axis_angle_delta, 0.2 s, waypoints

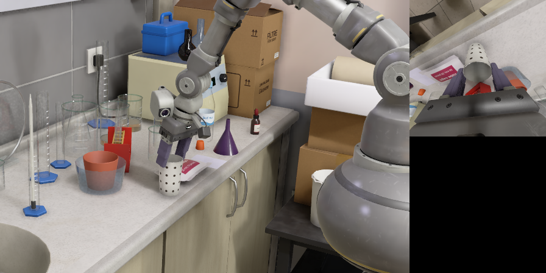R 589 64 100, 27 0 -96, 0 100 0, 58. Camera -448 1201 695, 60 -73 -33, -76 -65 6

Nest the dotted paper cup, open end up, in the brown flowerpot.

position: 0.3 0.2 3.7; gripper: 5.7
